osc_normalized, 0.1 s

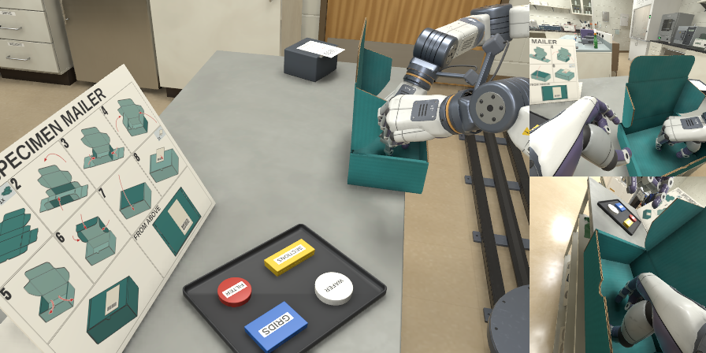R 551 47 797, 0 0 -100, 52 85 0, 26, tips 16 17 124, 15 73 125, 7 43 74, -10 40 66, -21 39 59. L 550 215 940, 11 -65 -75, -99 -6 -10, 28, tips 15 -17 124, 15 -76 125, 7 -44 74, -10 -40 66, -21 -40 59. Base. Camera 564 1031 1374, 23 -79 -57, -96 -28 0

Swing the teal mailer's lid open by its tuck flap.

[0.000, 0.000, 0.000, 0.000, 0.000, 0.000, 0.37, 0.000, 0.000, 0.000, -0.006, 0.008, 0.002, 0.000, 0.000, 0.000, 0.000, 0.000, 0.000, 0.000, 0.000, 0.000, 0.048, 0.008, 0.124, 0.095, -0.037, -0.013, 0.61, 0.001, -0.051, -0.007, 0.001, 0.049, -0.007, 0.006, 0.000, -0.015, 0.000, 0.005, -0.015, -0.005, 0.000, -0.008, 0.000, 0.000, 0.000]
